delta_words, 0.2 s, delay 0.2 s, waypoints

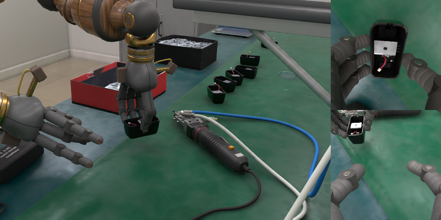R -157 331 671, 78 44 44, 49 0 -87, 55, tips 0 -37 145, 23 103 129, 0 36 146, -23 102 129. L -52 375 818, -3 100 0, 49 2 -87, 39, tips 0 29 145, 23 -27 147, 0 -27 147, -23 -27 147. Camera 447, 1 39 92, 100 -3 0

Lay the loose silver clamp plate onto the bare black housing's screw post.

R right 0 ccw 1 open 1t500499500i500500500m500500500r500500500 L right 15 up 15 away 35 cw 7 close 2t500498499i500501500m500500500
